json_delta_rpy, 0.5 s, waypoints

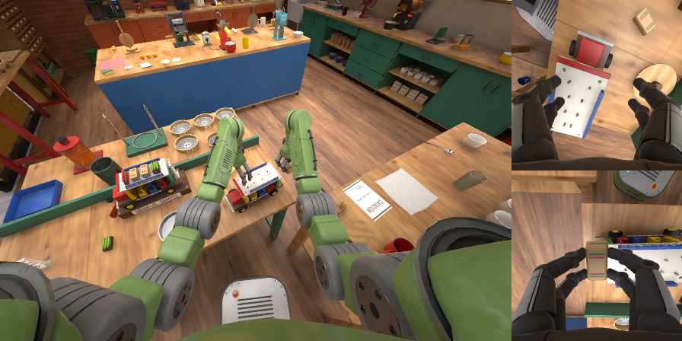R 594 -202 212, 0 0 -100, -42 91 0, 25, tips 19 -20 146, 18 21 146, -18 21 146, -18 -20 146. L 575 35 202, -3 0 -100, 74 68 -2, 106, tips 19 62 147, 18 -61 147, -18 -61 147, -18 61 147. Base. Camera 109 -7 843, 60 -6 -80, -9 -100 0

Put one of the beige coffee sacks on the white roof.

{"right": {"position": {"x": -19.0, "y": 139.1, "z": 4.5}, "rotation": {"roll": 0.0, "pitch": 0.6, "yaw": 0.0}, "grip": 0.08, "thumb": {"thumb_x": -0.1, "thumb_y": 28.7, "thumb_z": -14.3}, "index": {"index_x": 0.0, "index_y": -41.9, "index_z": -24.9}, "middle": {"middle_x": 0.0, "middle_y": -40.0, "middle_z": -22.9}, "ring": {"ring_x": 0.0, "ring_y": 40.7, "ring_z": -23.4}}, "left": {"position": {"x": -11.7, "y": 145.3, "z": 1.4}, "rotation": {"roll": 3.5, "pitch": 3.1, "yaw": 26.7}, "grip": 0.72, "thumb": {"thumb_x": 0.0, "thumb_y": -8.4, "thumb_z": 0.0}, "index": {"index_x": 0.0, "index_y": 8.8, "index_z": -0.2}, "middle": {"middle_x": 0.0, "middle_y": 8.8, "middle_z": -0.2}, "ring": {"ring_x": 0.0, "ring_y": -8.8, "ring_z": -0.2}}, "base": {"forward": 0.1, "left": -0.1, "turn_left": 0.0}}
